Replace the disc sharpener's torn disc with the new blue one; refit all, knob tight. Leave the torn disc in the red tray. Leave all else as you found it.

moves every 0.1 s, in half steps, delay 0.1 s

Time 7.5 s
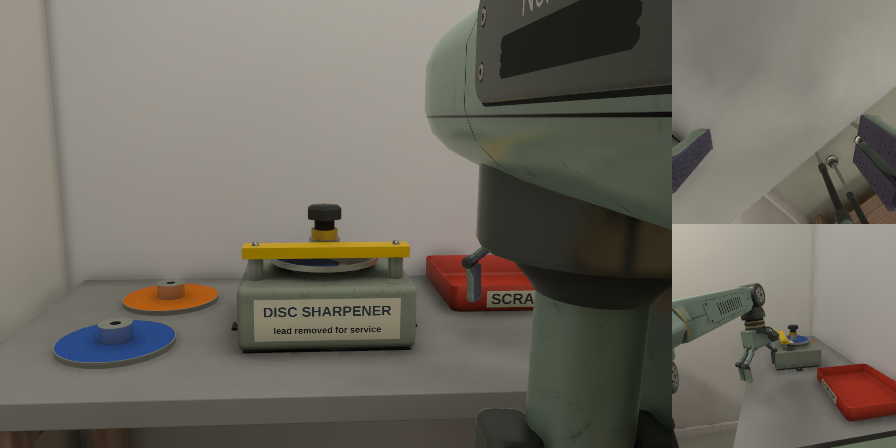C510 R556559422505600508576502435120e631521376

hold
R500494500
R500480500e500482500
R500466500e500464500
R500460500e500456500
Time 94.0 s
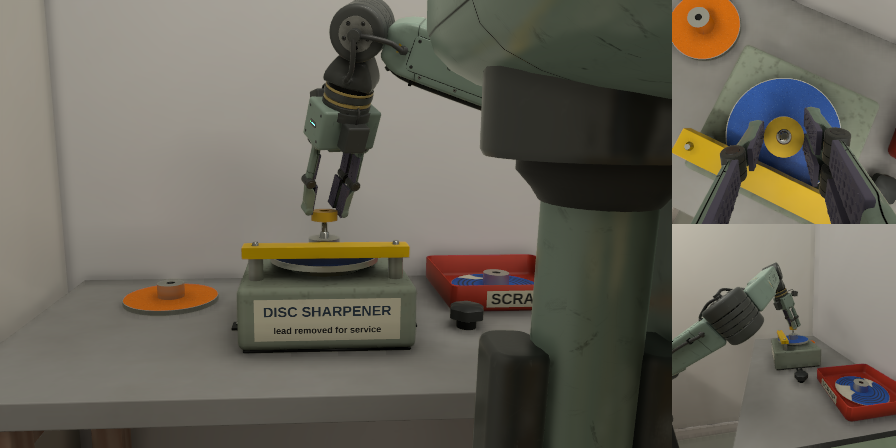C510 R495531458480591537588500547036e588510413

R500514500
R501514498
R501514498
R500514500
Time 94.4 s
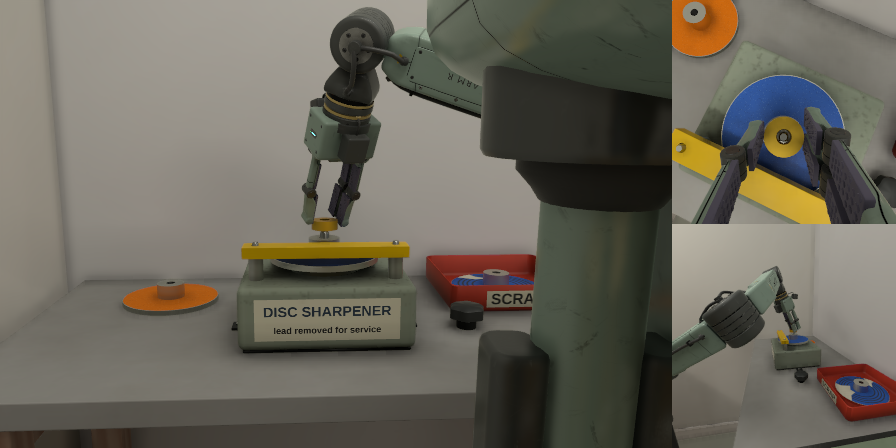C510 R495534458480591537588500547036e589511413

R500512500
R500508500
R500504500
hold
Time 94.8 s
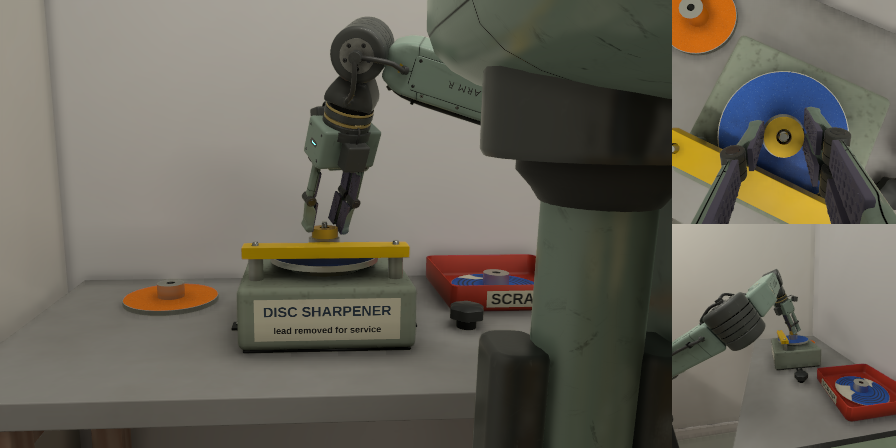C510 R495536458480591537588500547036e589512414

hold
hold
R500500500500500500515
hold
hold
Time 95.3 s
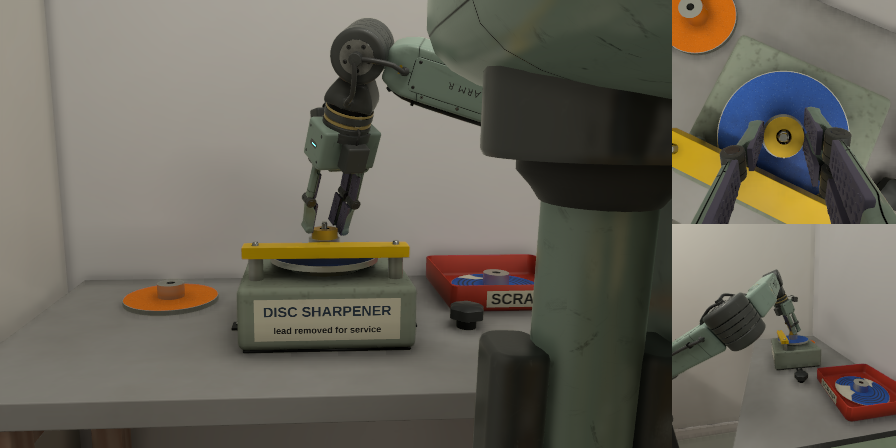C510 R495536458480591537588500547041e589512414

hold
hold
hold
R501490498
R503472495
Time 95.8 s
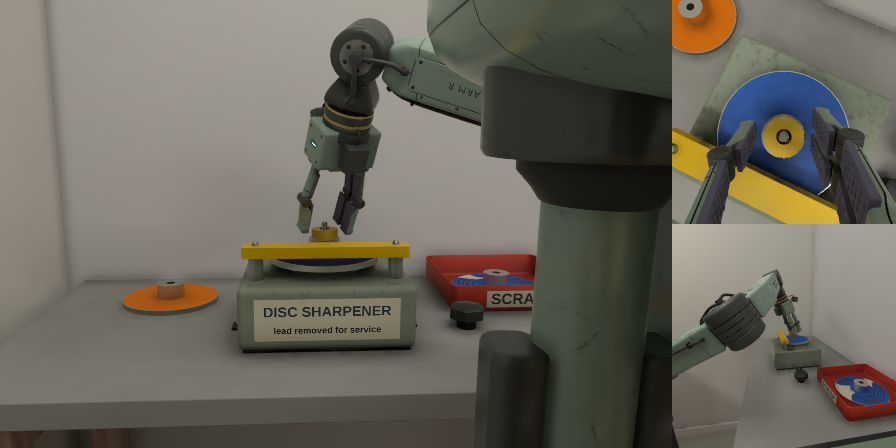C510 R495536458480591537588500547052e589512414

R521458492497492498500
R549454492490478494500
R578468496485470491500e533512492
R597488498484468488500e545524492
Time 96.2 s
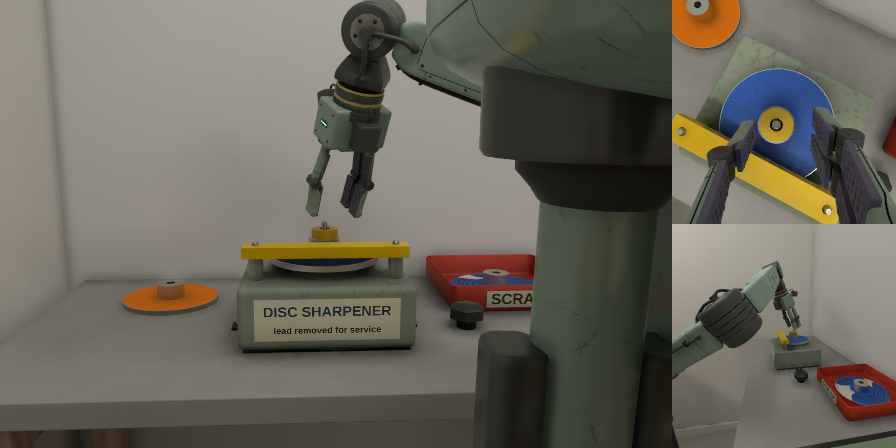C510 R502528456479593531583500556052e593511411

R605510500485466486514e550532491
R608526503485466486500
R606540503486466485500e552524480
R597552505487466483500e549512473
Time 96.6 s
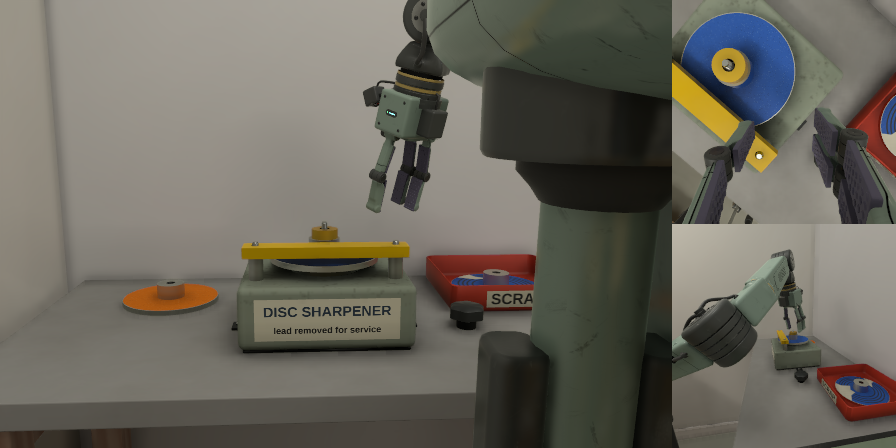C510 R524530456482597516567500574062e604518408

R588564504488466481500e545504471
R580576504488466481500e542508474
R562584502490468482500e530504478
R546592502491466480500e518504485
